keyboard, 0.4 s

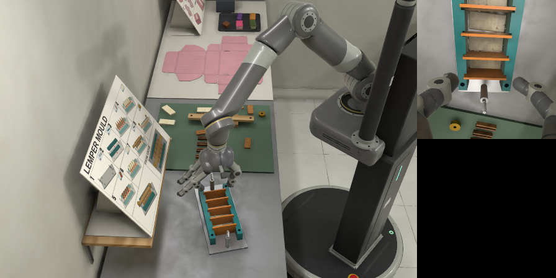R 4 1160 1030, -3 100 -1, -98 -3 -19, 77, tips 0 -52 176, 30 125 157, 0 49 178, -30 116 165. Base. Camera 1269, -1 68 74, 100 2 0

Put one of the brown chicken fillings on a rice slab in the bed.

> a3 r16 w25 x1 ring 0 2 -1
